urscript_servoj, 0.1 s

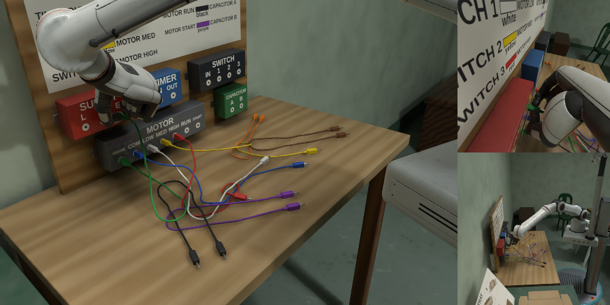R joints -56 61 52 163 -94 -1, 638 509 156, 43 13 -89, 31 -95 1, 0, tips 21 53 153, 26 81 157, 9 64 89, -15 61 79, -31 59 72. Torso joints 576. Base. Camera -189 637 497, 79 -37 -48, -44 -90 -4
servoj([-0.9687, 1.0641, 0.9070, 2.8383, -1.6403, -0.0201])
rq_move(255)
set_thumb([0.021, 0.053, 0.153])
set_index([0.026, 0.081, 0.157])
set_middle([0.009, 0.064, 0.089])
set_ring([-0.015, 0.061, 0.079])
set_little([-0.031, 0.059, 0.072])
set_torso([0.576])
set_base([0.000, 0.000, 0.0000])

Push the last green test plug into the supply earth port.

servoj([-0.9682, 1.0695, 0.8941, 2.8400, -1.6429, -0.0270])
set_thumb([0.024, 0.062, 0.149])
set_index([0.028, 0.070, 0.152])
set_base([0.000, 0.000, -0.0001])
